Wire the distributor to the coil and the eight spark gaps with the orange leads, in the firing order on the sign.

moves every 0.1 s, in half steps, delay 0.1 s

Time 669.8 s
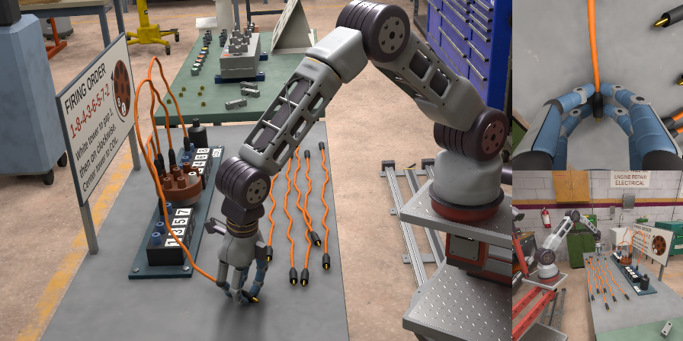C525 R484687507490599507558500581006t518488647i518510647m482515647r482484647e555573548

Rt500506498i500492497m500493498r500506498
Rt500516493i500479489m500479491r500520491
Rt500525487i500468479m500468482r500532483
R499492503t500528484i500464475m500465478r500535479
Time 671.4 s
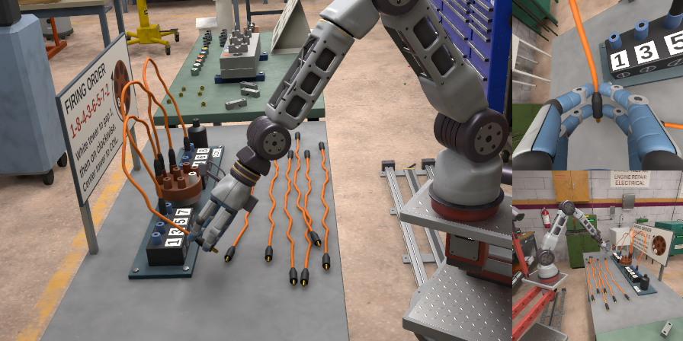C525 R463669531437574476510539592004t518489647i518508647m482513646r482486646e565556570

R473482534511502532500
R468476538515502539500
R462470544522506547500r500525488
R461468547528514552500t500521489i500471482m500473486r500527486
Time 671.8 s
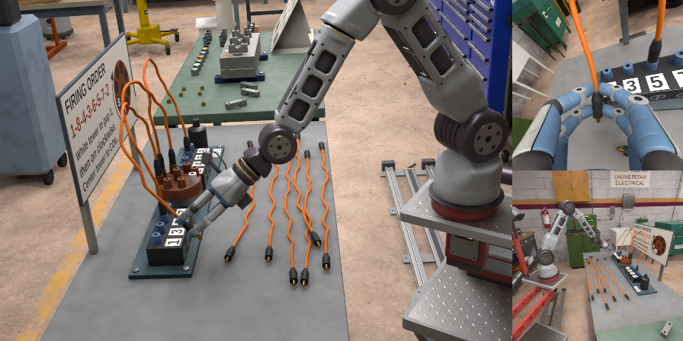C525 R456663539419557483501531595004t518489647i518508647m482513646r482486646e564556571

R463470542530518553500t500524488i500468480m500470484r500530484
R468472536533524550500t500526486i500465477m500467481r500533481
R470472531533528548500t500527484i500464475m500466479r500534479
R477478520531528542500t500527485r500534480
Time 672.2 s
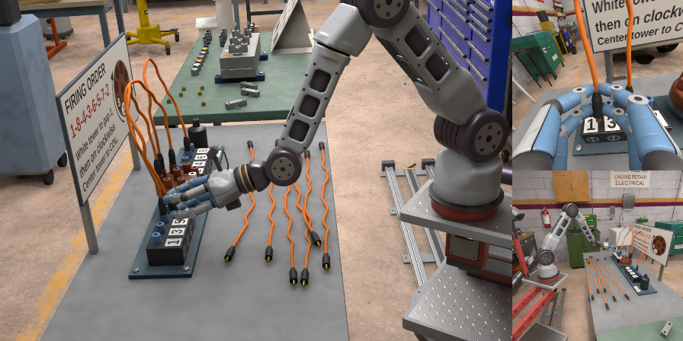C525 R448656548403526504507511599003t518489647i518508647m482513646r482486646e559561567

R479484513525524536500
R475494506515518525500
R470504504504510513500
R477506501
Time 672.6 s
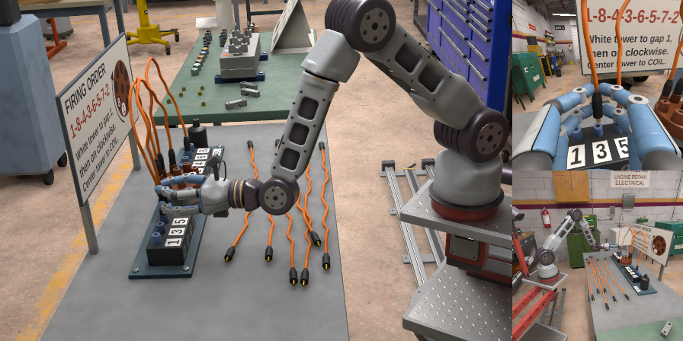C525 R443653551402503521521500598003t518489647i518508647m482513646r482487646e550571559

hold
Rt500523488i500469481m500471484r500529485
Rt500520490i500473484m500475487r500525488
hold
R496510501497500505500
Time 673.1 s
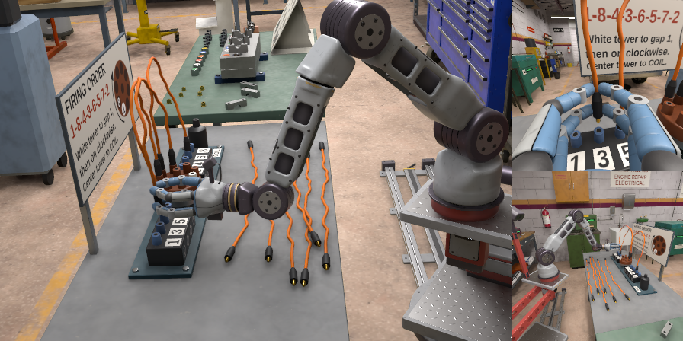C525 R441654551402502522522501598004t518489647i518508647m482513646r482486646e548573559

R494522502497500509500
R492530503495500510500
R496528501496500508500
R498526501497500505500
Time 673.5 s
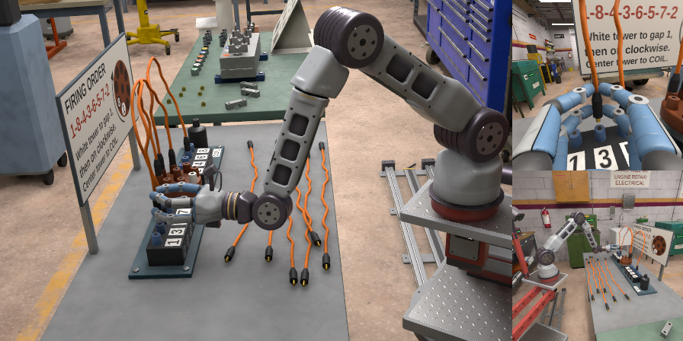C525 R440658551402497522522505598004t518489647i518508647m482513646r482486646e544578557

R498522501
R498520501
R500520500
R502526499t500521489i500471483m500473486r500527486
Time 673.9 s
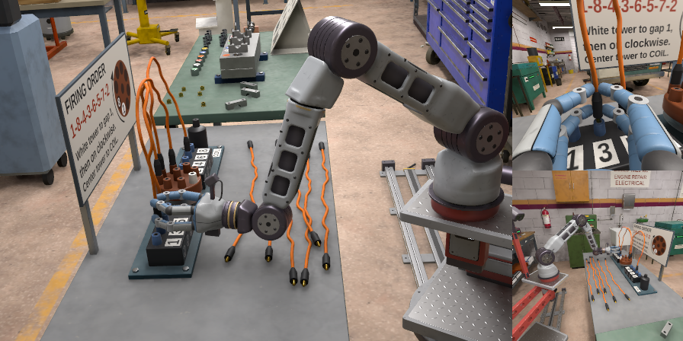C525 R440662552403495522522506597004t518489647i518508647m482513646r482486646e541582556

R502534499t500523488i500468480m500470484r500530484
R501530497t500526486i500465477m500467481r500533481
R501530497t500527485i500464475m500466479r500534480
R504524499
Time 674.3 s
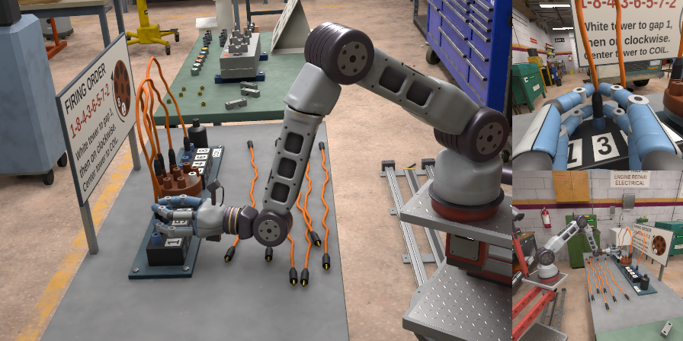C525 R440665552403494522522506597003t518489647i518508647m482513646r482487646e539585555

R502524499
R502524499
R502522499
R502512499
R500500500
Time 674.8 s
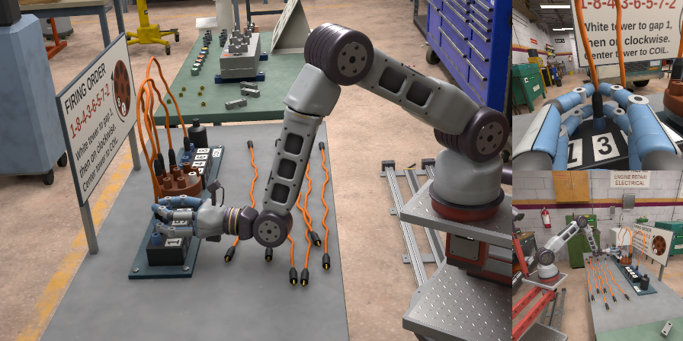C525 R440665552403493522522506597003t518489647i518508647m482513646r482487646e539585555

R500496500
R500494500
hold
hold
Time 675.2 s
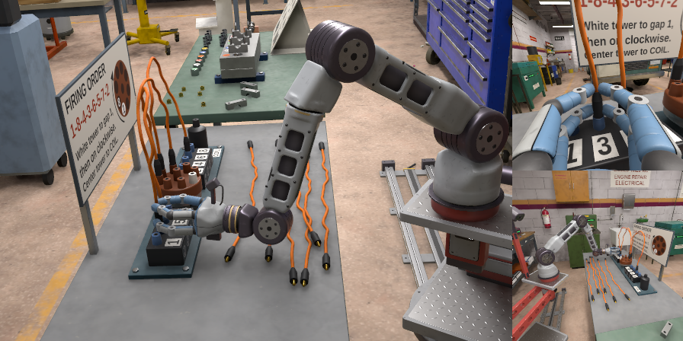C525 R440665552403496522522505597003t518489647i518508647m482513646r482487646e540584556

R499498498t500525486i500466477m500467481r500532481
R499500498t500514492i500479487m500479489r500520490
Rt500499498i500500497m500497498r500503498
R504500499t500491500i500511500m500506501r500493501
R515496495499498498500t500490501i500513500m500507501r500492501
R530490490503496495500t500491501i500512501m500507501r500492501
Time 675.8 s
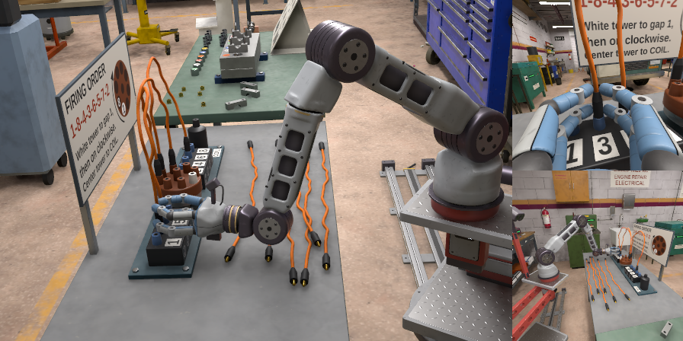C525 R440665551403495522522505597012t518485646i518513646m482516646r482484646e540584556

R539484485515494487500t500497500i500505500m500504500r500497500
R539484483529490478500m500501500
R535484484544484468500t500501500i500499500r500501500
R527490487556478465500m500499500
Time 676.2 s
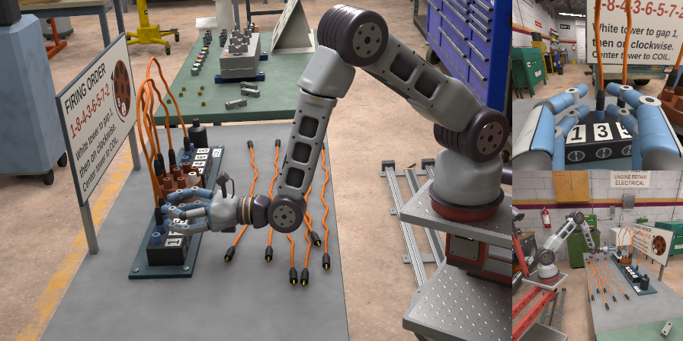C525 R448662548401504516515489598026t518479646i518521646m482521647r482479646e546576556

R520492491561474463500
R516496492564472464500
R515494493565468468500
R513498494564466470500
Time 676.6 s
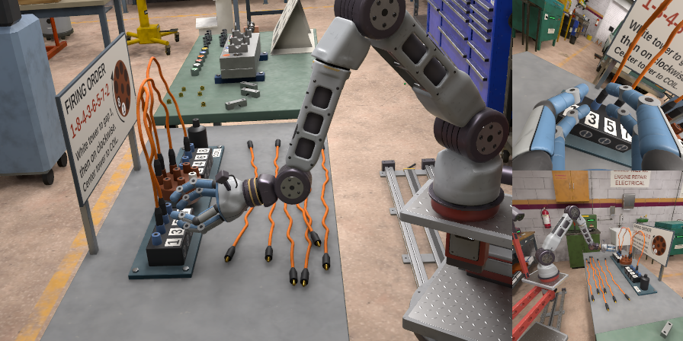C525 R452661546403524504490446584024t518480647i518520646m482520647r482480646e555565562

R511498496563462473500
R509500497563460475500
R509500497562458477500
R511502494560456478500
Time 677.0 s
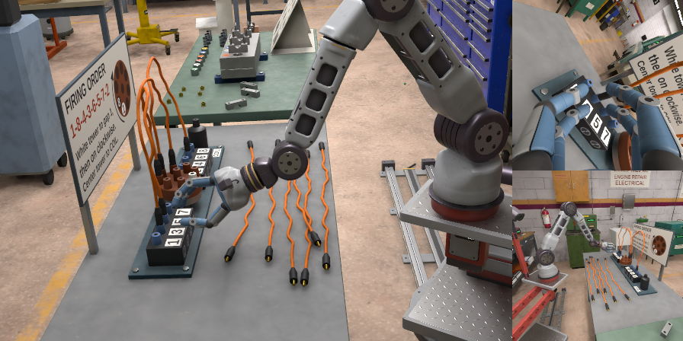C525 R455661544409542494460420545024t518480647i518520646m482520647r482480646e562559568

R509502497559454481500
R509502497557450481500
R509502497556448484500
R510502499556446486500
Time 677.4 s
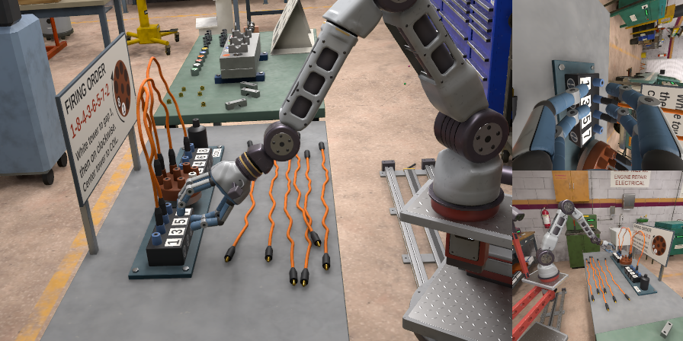C525 R457662543420558486443418493024t518480647i518520646m482520647r482480646e566555573

R511506496554444486500
R511504496553442487500
R510504499551442487500
R510502499548440486500
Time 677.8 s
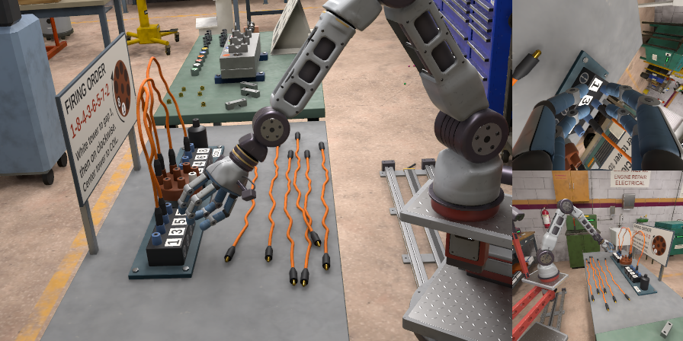C525 R460663543432571481450436442024t518480647i518520646m482520647r482480646e567554575

R509504497546438487500
R509504497544436487500
R511506496540434489500
R511504496540434489500
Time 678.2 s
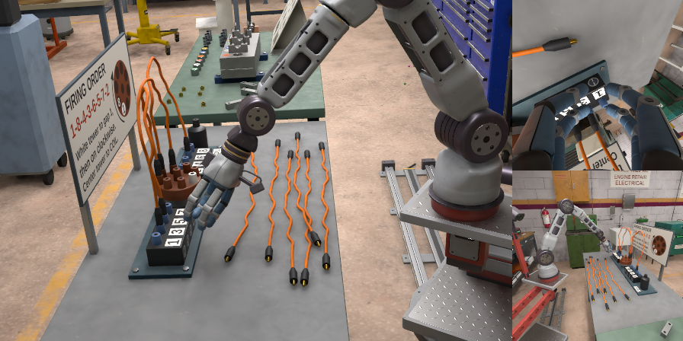C525 R463664542448583480480465408024t518480647i518520646m482520647r482480646e567554576

R509504497539432489500
R509502497536430488500
R509504497534430487500
R511502494534430487500
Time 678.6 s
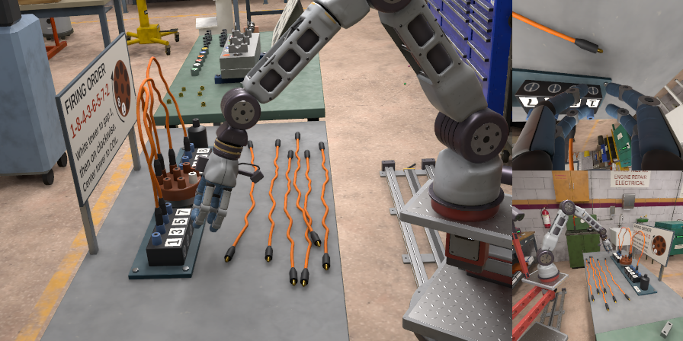C525 R465665542465592482526491404024t518480647i518520646m482520647r482480646e564556576

R511502494531430486500
R513502494528428484500
R513504494526428483500
R516504492523430482500
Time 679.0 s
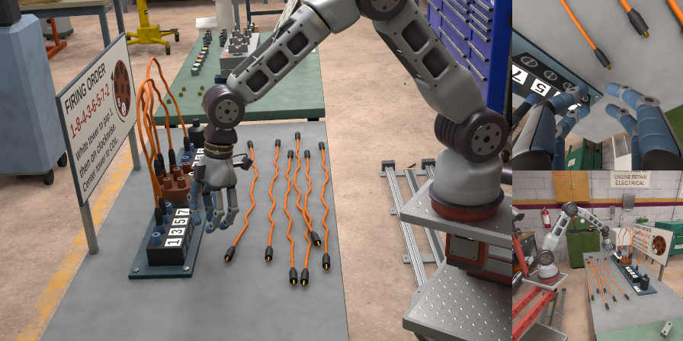C525 R469666541482598489570505429024t518480647i518520646m482520647r482480646e559559573

R516502492520438483500
R516502492516448484500
R516508492511466488500
R516512492506480492500
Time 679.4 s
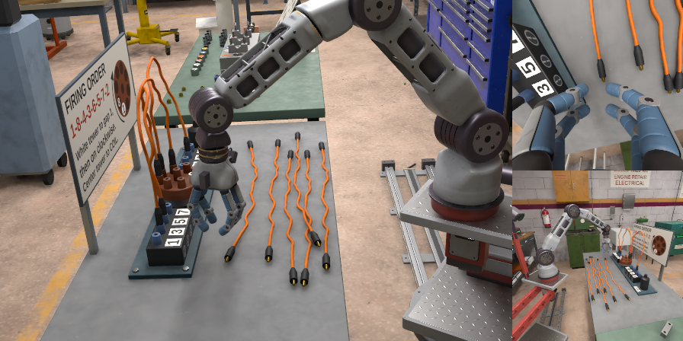C525 R472666540496600498593503464024t518480647i518520646m482520647r482480646e555563570

R511508496503492495500
hold
hold
hold
R504518511500496500500
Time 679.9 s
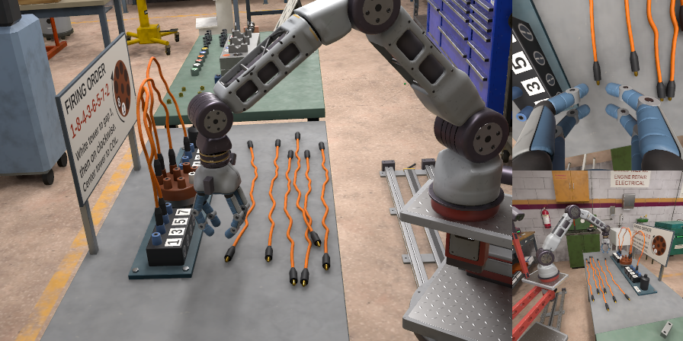C525 R474668539499600500595501469024t518480647i518520646m482520647r482480646e554564568

R508536523500494500500
R509554535500492500500
R510562537500492500500
R509562528500494500500
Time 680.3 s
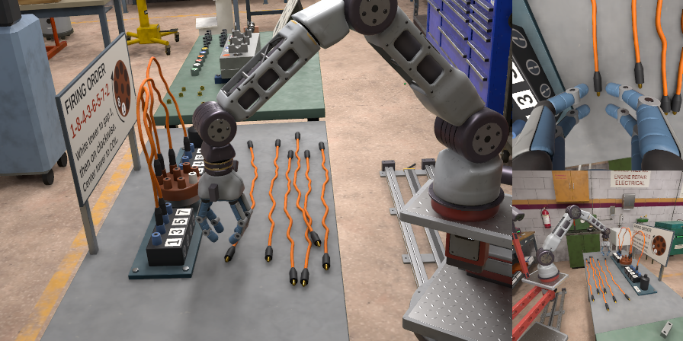C525 R476676544499600500596501474024t518480647i518520646m482520647r482480646e553565570

R506554519500496500500
R503540509
R501528502
R499516498
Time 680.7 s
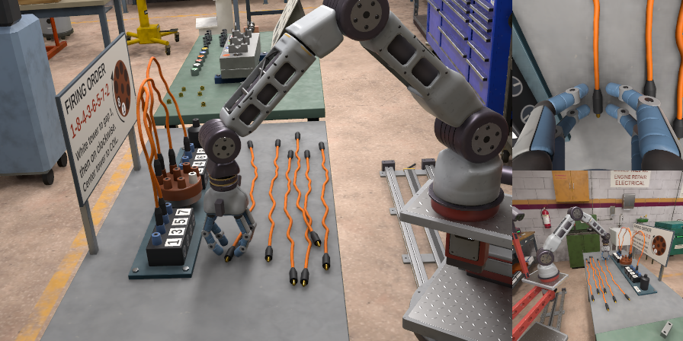C525 R477686548500600500597500476024t518480647i518520646m482520647r482480646e550567570

R500510500
hold
R500502500
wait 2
Rt500503500i500497500m500497500r500503500
Rt500505500i500496500m500495500r500505500
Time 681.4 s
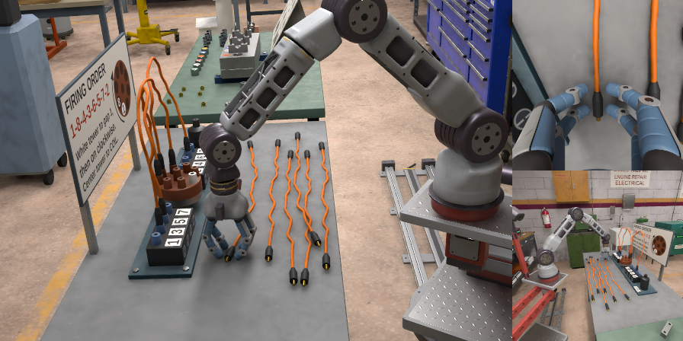C525 R477688548499600500597500476024t518480647i518520646m482520647r482480646e549568570

Ri500496500
Rt500505500i500496500m500495500r500505500
Rt500505500i500496500m500495500r500505500
Rt500505500i500496500m500495500r500505500
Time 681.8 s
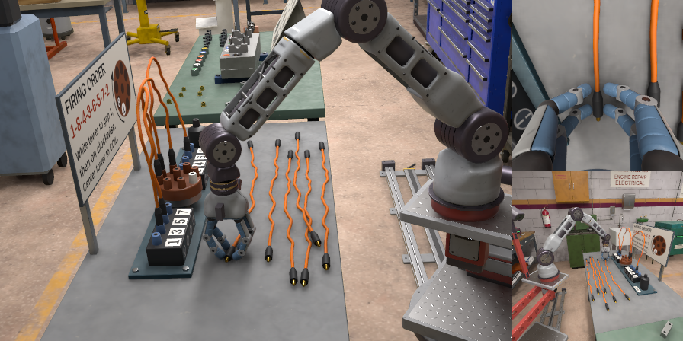C525 R477688548499600500597501476015t518485647i518516646m482516646r482484646e549568570

Rt500505500i500496500m500501500r500499500
Rt500505500i500496500m500501499r500499499
Rt500505500i500496500
Rt500501500i500499500m500498500r500502500
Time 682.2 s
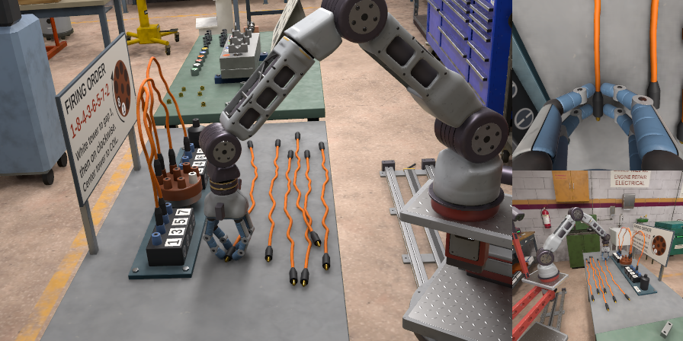C525 R476688548499600500597501476006t518490647i518512647m482516647r482485647e549568570

Rt500510495i500485493m500484494r500516494
Rt500519489i500472485m500471486r500529486
Rt500526484i500464477m500463478r500536478
Rm500464479r500535479
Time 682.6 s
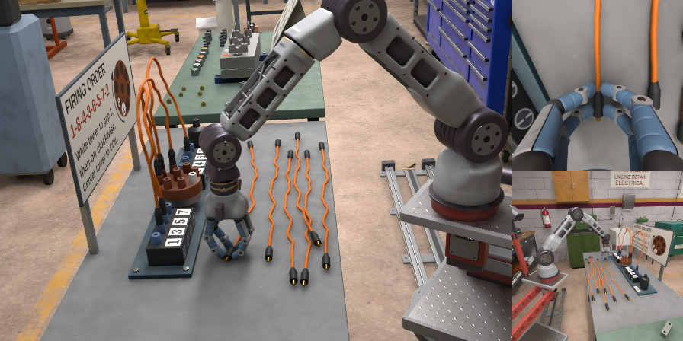C525 R476688548499600500597501476004t518491647i518511646m482514646r482487646e549568570

R500494500498500501500
R501480502499500503500
R496466506505494509500
R489464512517486513500
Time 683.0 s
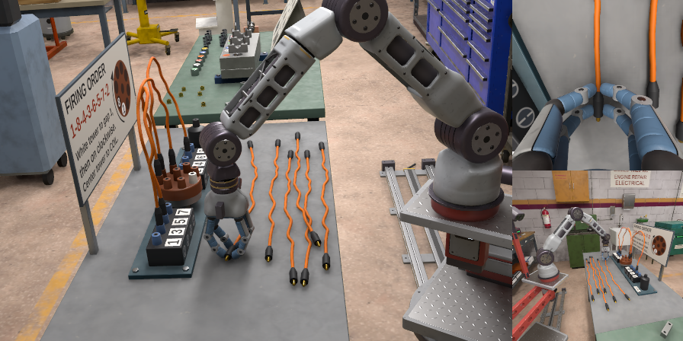C525 R477687548499600499597501476003t518492646i518511646m482513646r482488646e550568571

R483466518531478517500
R477466525540472520500
R474466530545468523500
R471466535548466524500
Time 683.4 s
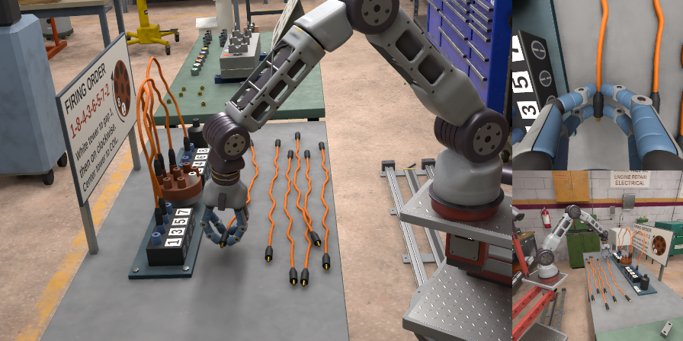C525 R473679552486598517598516492003t518492646i518511646m482513646r482488646e554564568

R470464537548466524500
R467462540548468524500
R465460545548468524500
R463456548548468524500
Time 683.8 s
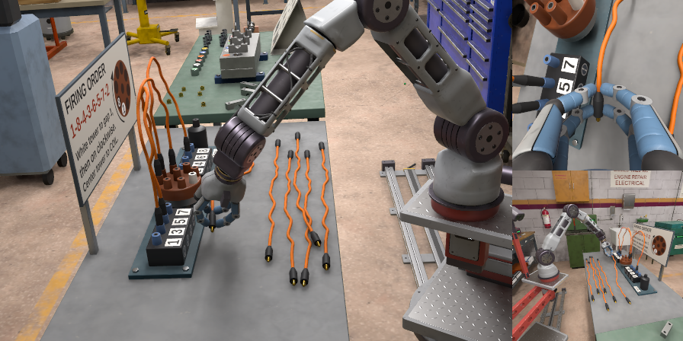C525 R466671560463583542593530522003t518492646i518511646m482513646r482488646e558562565

R464454550547468522500
R464454550549468522500
R464454552549468522500
R466454549547468522500
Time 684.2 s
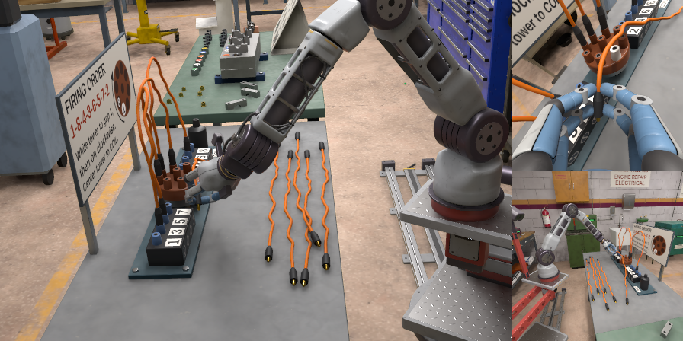C525 R458661571440559555579531553003t518492646i518511646m482513646r482488646e559562565

R468456549547466520500
R471458545547464520500
R473462545545462521500
R475466540543460522500
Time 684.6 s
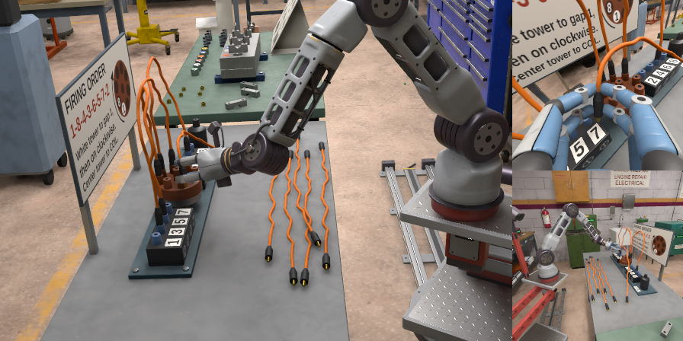C525 R450651581421530553560520578003t518492646i518511646m482513646r482488646e558561569

R478474535538462519500
R480480528531466517500
R477492520521476514500
R473504513
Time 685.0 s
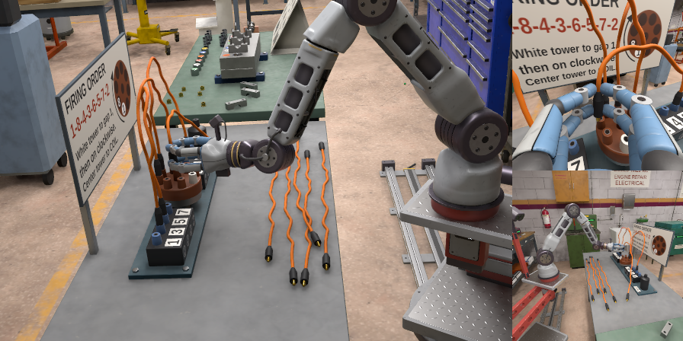C525 R445645588407506535535503593003t518492646i518511646m482513646r482488646e554562577

R475510508
R487504504501500502500
R496502501
hold
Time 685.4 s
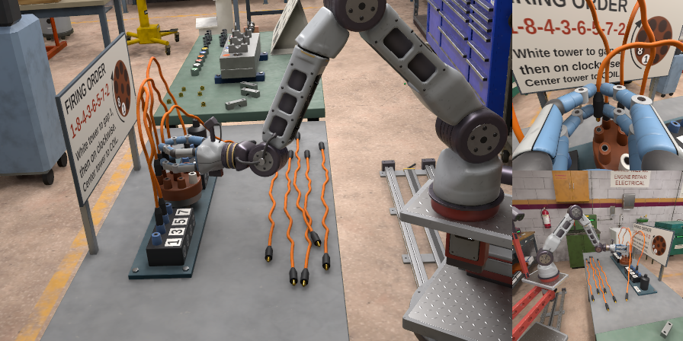C525 R441645590405501531531500595003t518492646i518511646m482513646r482488646e550565580

hold
hold
hold
hold
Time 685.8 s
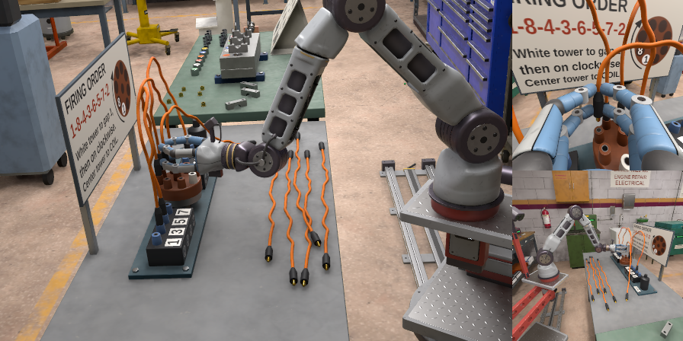C525 R441645590405501531531500595003t518492646i518511646m482513646r482488646e550565580

hold
R498510501503500501500
R494522500505500503500
R494530500507500502500
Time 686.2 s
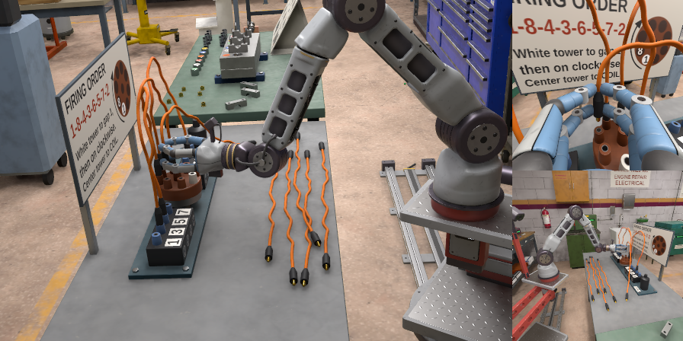C525 R441646590405500531531500595003t518492646i518511646m482513646r482488646e549566579

R496528501
R498524501
R498520501
R500518500
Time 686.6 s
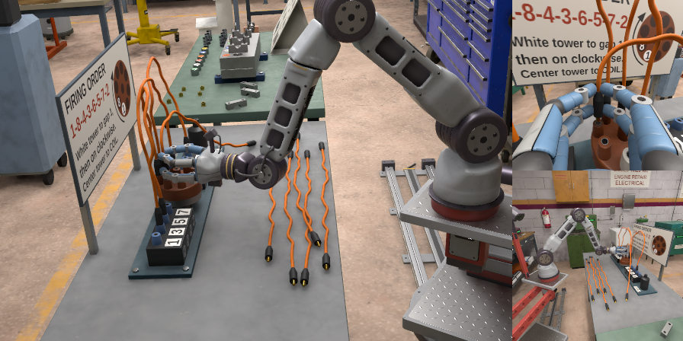C525 R440652590405498531531498595003t518492646i518511646m482513646r482488646e544570579

R500520500
R502526499
R502534499t500525485
R504530499
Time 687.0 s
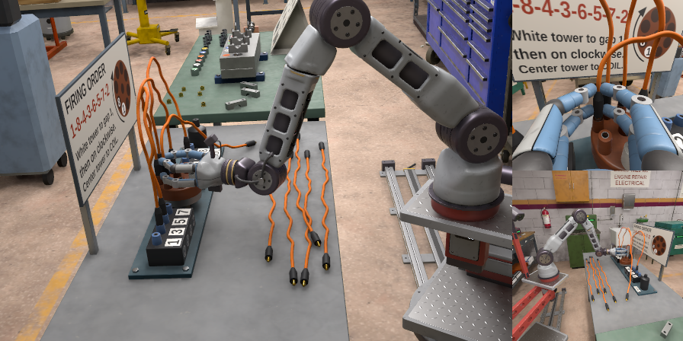C525 R440655590405497531531498595003t518492646i518511646m482513646r482488646e542573578

R504532499
hold
R504526499
R504524499
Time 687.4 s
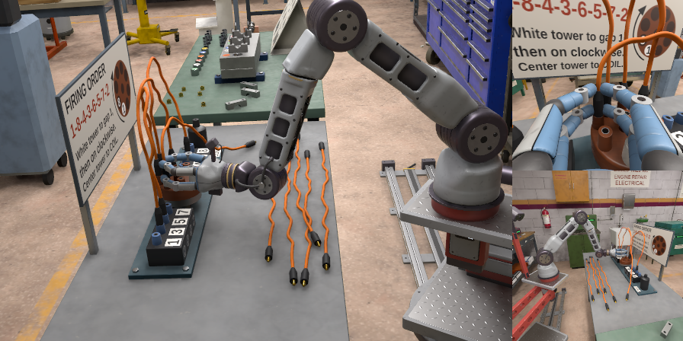C525 R440656590405497531531498595003t518492646i518511646m482514646r482488646e541574578

R504522499
R502510499
R500500500
R500496500
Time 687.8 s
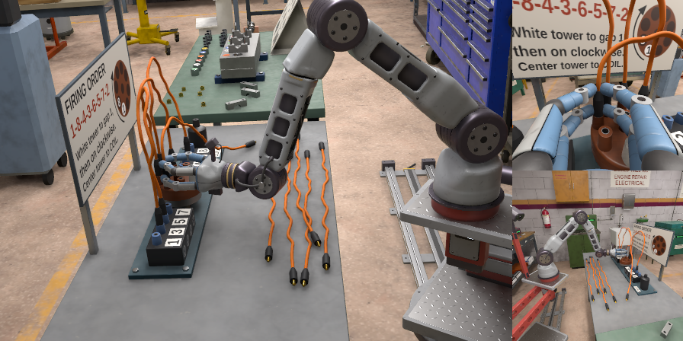C525 R440656590405497531531497595003t518492646i518511646m482514646r482488646e541574578

R500496500
R500496500
hold
hold
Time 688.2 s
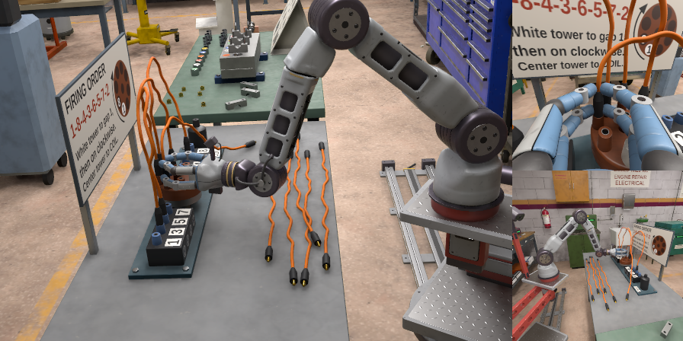C525 R440656590405498531531497595003t518492646i518511646m482514646r482488646e542573578

R500498500t500522487i500468481m500468482r500531482
R500500500t500509494i500483491m500482492r500517492
R502500499t500494499i500502499m500500499r500499499
R506500498t500489501i500509501m500506501r500493501
R518496496501498497500t500488501i500511501m500507501r500492501
R534490499499500498500t500492501m500507501r500493501
R549484513492506501500t500497500i500504500m500503500r500497500
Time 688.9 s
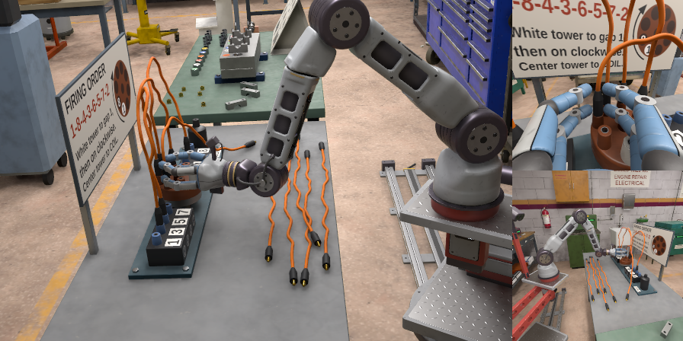C525 R441656590405499530530497595019t518482647i518517646m482518647r482482646e543572578

R560484529482516504500i500501500
R564480546469530514500t500501500i500499500m500499500r500501500
R559480558458540525500
R551482565452548533500
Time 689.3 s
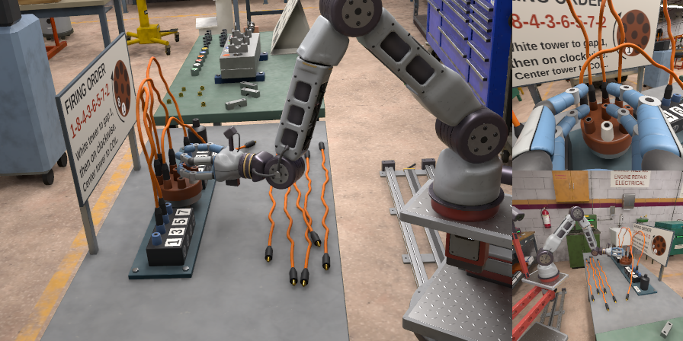C525 R453652596408499540540510591025t518479647i518521646m482521647r482479646e548567578

R543484566454550538500
R536488564455552542500
R534488565458552545500
R530488564461554547500
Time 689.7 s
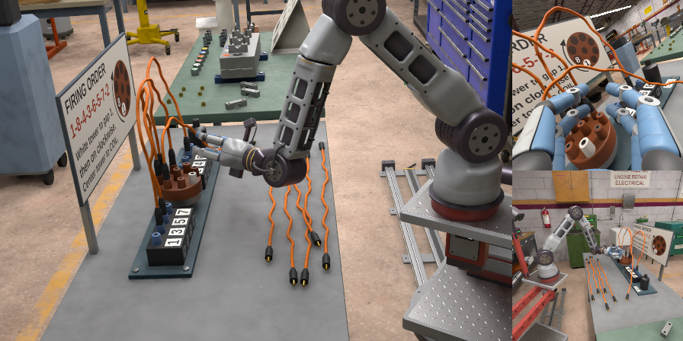C525 R462649610427497569558550564024t518480647i518520647m482520647r482480647e549566576

R528490566463554548500
R525492568464554550500
R525492568466554551500
R523492568468554551500
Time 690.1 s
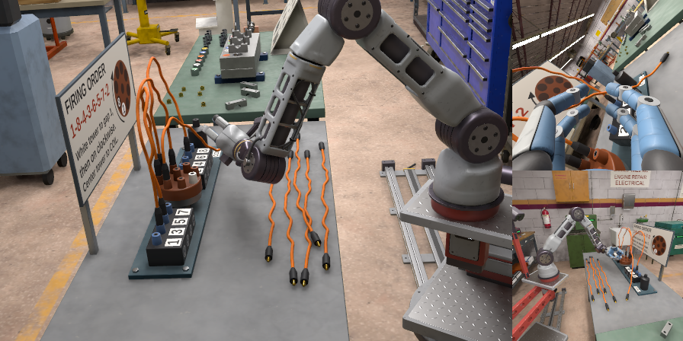C525 R469646624458500591552582524024t518480647i518520647m482520647r482480647e547568577

R523490570471554552500
R521492569471554552500
R519494570473554551500
R519494570472554549500
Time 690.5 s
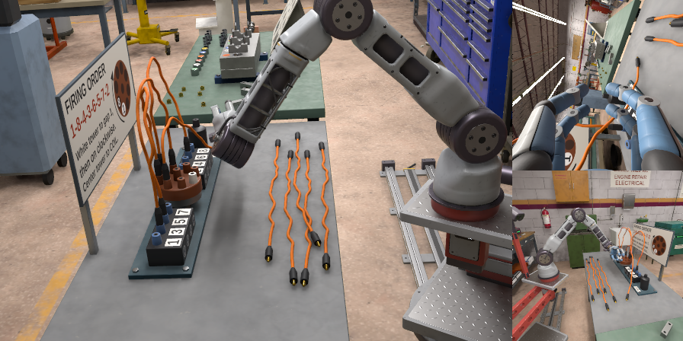C525 R475645639493513599520597489024t518480647i518520647m482520647r482480647e544570584

R519494570473554551500
R519494570473554551500
R518496572473556551500
R518496572473556551500
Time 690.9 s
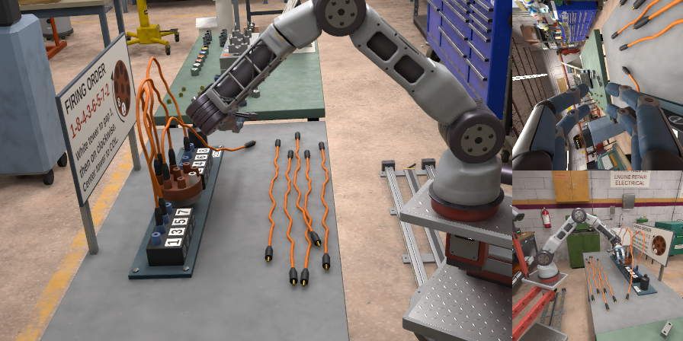C525 R480645653522536591476592470024t518480647i518520647m482520647r482480647e544570594

R518498572473554551500
R519500572473554551500
R520502573473556551500
R519506572472556549500
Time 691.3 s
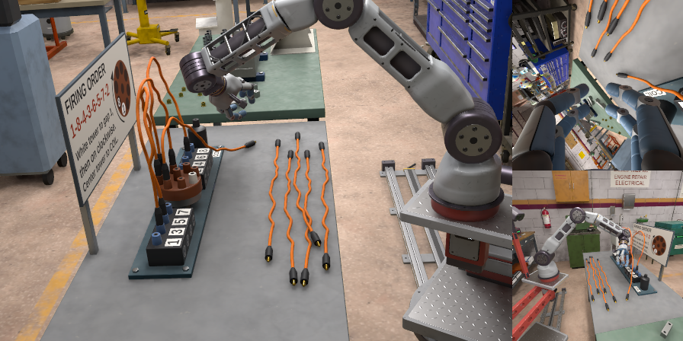C525 R484645668536563568433569472024t518480647i518520647m482520647r482480647e546569607

R519506570472556549500
R518508568472556549500
R518510568472556549500
R519516565471558547500
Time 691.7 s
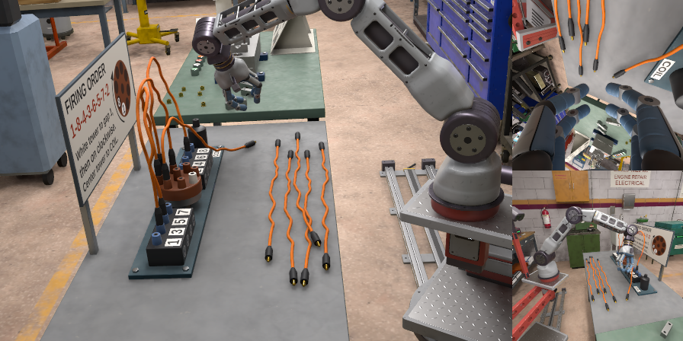C525 R487647681531587539407536494024t518480647i518520647m482520647r482480647e551568621

R519520565471558547500
R519528565471560545500
R519534565471558541500
R517544558475550532500
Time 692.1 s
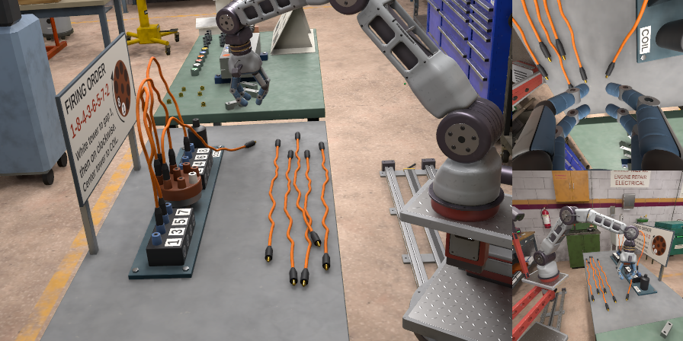C525 R491652694510599510405506531024t518480647i518520647m482520647r482480647e559568634

R516550547482536521500
R509548528488520508500
R505538515494508500500
R501524504
